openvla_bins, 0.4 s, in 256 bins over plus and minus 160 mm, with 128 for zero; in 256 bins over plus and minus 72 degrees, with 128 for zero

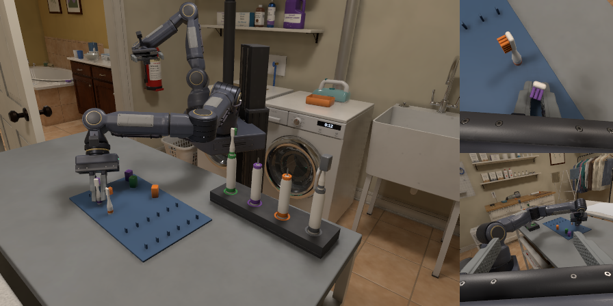R -369 -434 1399, 41 44 -80, -91 21 -35, 110. L -372 126 870, 10 98 -18, -97 6 -22, 13. Base. Camera 502, 3 -92 -40

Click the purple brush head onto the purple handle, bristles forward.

128 128 128 128 128 128 255 177 82 109 129 138 132 0 128 128 128
